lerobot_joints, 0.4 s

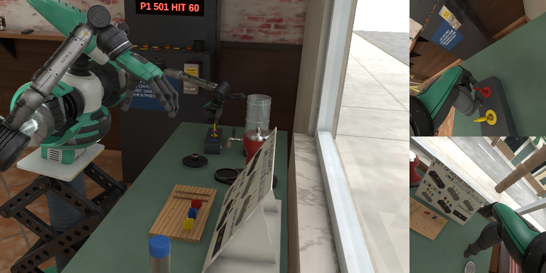R joints 112 79 -50 116 93 -106 36, 403 -327 406, 0 1 -100, 100 0 0, 96, tips 15 -12 123, 21 106 124, 4 106 125, -13 107 122, -28 104 102. L joints 106 73 -106 92 65 -106 124, 453 511 78, -10 -3 -99, 31 -95 0, 0, tips 17 -37 105, 19 -54 107, 6 -44 67, -10 -41 59, -21 -40 54. Torso joints 197. Base. Camera 662 -1153 669, -14 92 -36, 99 16 2
{"right_j1.pos": 112.4, "right_j2.pos": 79.1, "right_j3.pos": -50.0, "right_j4.pos": 116.3, "right_j5.pos": 92.7, "right_j6.pos": -105.5, "right_j7.pos": 36.2, "right_grip.pos": 100, "right_thumb_x.pos": 15.0, "right_thumb_y.pos": -12.1, "right_thumb_z.pos": 123.1, "right_index_x.pos": 21.1, "right_index_y.pos": 105.7, "right_index_z.pos": 124.2, "right_middle_x.pos": 4.0, "right_middle_y.pos": 106.3, "right_middle_z.pos": 125.3, "right_ring_x.pos": -12.5, "right_ring_y.pos": 106.7, "right_ring_z.pos": 121.6, "right_little_x.pos": -28.1, "right_little_y.pos": 104.4, "right_little_z.pos": 102.2, "left_j1.pos": 105.9, "left_j2.pos": 72.9, "left_j3.pos": -105.6, "left_j4.pos": 92.4, "left_j5.pos": 64.5, "left_j6.pos": -106.1, "left_j7.pos": 123.7, "left_grip.pos": 0, "left_thumb_x.pos": 17.5, "left_thumb_y.pos": -37.2, "left_thumb_z.pos": 105.3, "left_index_x.pos": 18.9, "left_index_y.pos": -53.9, "left_index_z.pos": 107.0, "left_middle_x.pos": 6.4, "left_middle_y.pos": -43.5, "left_middle_z.pos": 66.7, "left_ring_x.pos": -9.7, "left_ring_y.pos": -40.5, "left_ring_z.pos": 59.2, "left_little_x.pos": -21.1, "left_little_y.pos": -39.8, "left_little_z.pos": 54.0, "t1.pos": 196.7, "forward.pos": 0.0, "left.pos": 0.0, "turn_left.pos": 0.0}

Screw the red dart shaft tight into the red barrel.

{"right_j1.pos": 112.4, "right_j2.pos": 79.0, "right_j3.pos": -50.0, "right_j4.pos": 116.3, "right_j5.pos": 92.6, "right_j6.pos": -105.5, "right_j7.pos": 36.2, "right_grip.pos": 100, "right_thumb_x.pos": 14.9, "right_thumb_y.pos": -12.0, "right_thumb_z.pos": 123.1, "right_index_x.pos": 21.1, "right_index_y.pos": 105.6, "right_index_z.pos": 124.3, "right_middle_x.pos": 3.9, "right_middle_y.pos": 106.3, "right_middle_z.pos": 125.3, "right_ring_x.pos": -12.6, "right_ring_y.pos": 106.7, "right_ring_z.pos": 121.6, "right_little_x.pos": -28.1, "right_little_y.pos": 104.3, "right_little_z.pos": 102.2, "left_j1.pos": 104.8, "left_j2.pos": 91.6, "left_j3.pos": -104.0, "left_j4.pos": 111.8, "left_j5.pos": 48.2, "left_j6.pos": -78.2, "left_j7.pos": 79.3, "left_grip.pos": 0, "left_thumb_x.pos": 19.5, "left_thumb_y.pos": -46.2, "left_thumb_z.pos": 101.2, "left_index_x.pos": 21.0, "left_index_y.pos": -45.0, "left_index_z.pos": 102.8, "left_middle_x.pos": 6.4, "left_middle_y.pos": -44.5, "left_middle_z.pos": 62.9, "left_ring_x.pos": -9.8, "left_ring_y.pos": -41.6, "left_ring_z.pos": 57.1, "left_little_x.pos": -21.1, "left_little_y.pos": -40.8, "left_little_z.pos": 52.0, "t1.pos": 196.5, "forward.pos": 0.1, "left.pos": 0.0, "turn_left.pos": 0.0}
